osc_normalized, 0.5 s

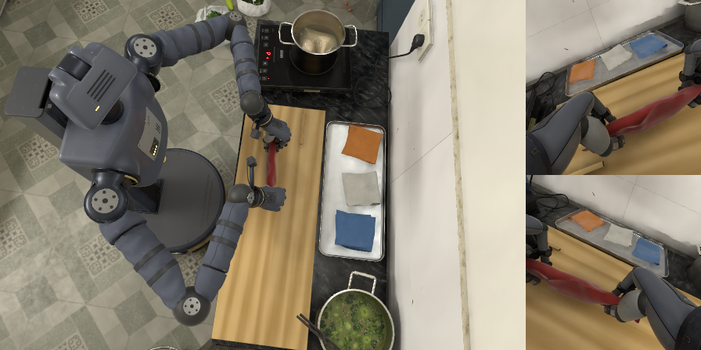R 483 -80 826, -10 30 -95, 99 0 -11, 0, tips 14 31 126, 17 49 125, 7 44 67, -10 42 60, -22 40 54. L 486 72 822, -9 -30 -95, -99 -2 10, 9, tips 15 -20 124, 18 -44 123, 6 -44 68, -10 -41 61, -22 -41 54. Base. Camera 473 -404 2007, -2 31 -95, 100 9 1

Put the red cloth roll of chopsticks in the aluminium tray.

[0.257, 0.021, 0.014, -0.010, 0.056, -0.012, 1.00, 0.000, 0.000, 0.000, 0.000, 0.000, 0.000, 0.000, 0.000, 0.000, 0.000, 0.000, 0.000, 0.000, 0.000, 0.000, 0.261, 0.022, 0.015, -0.003, 0.054, -0.012, 0.84, 0.000, 0.000, 0.000, 0.000, 0.000, 0.000, 0.000, 0.000, 0.000, 0.000, 0.000, 0.000, 0.000, 0.000, 0.000, 0.000, 0.000, 0.000]
